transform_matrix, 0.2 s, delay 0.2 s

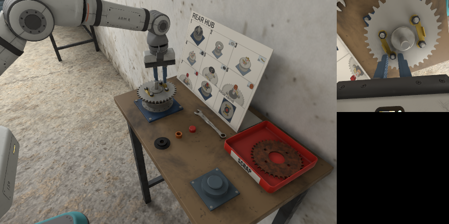R 734 163 97, -1 0 -100, -98 18 1, 21. Base. Camera 498 -594 605, 25 72 -65, 93 -36 -4
matrix: -0.183 -0.983 -0.007 0.734 -0.983 0.183 0.003 0.163 -0.002 0.008 -1.000 0.097; gripper: 0.021
base: 0.000 0.000 0.000

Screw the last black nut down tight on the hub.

matrix: 0.718 -0.696 -0.007 0.730 -0.696 -0.718 -0.004 0.161 -0.002 0.007 -1.000 0.096; gripper: 0.018
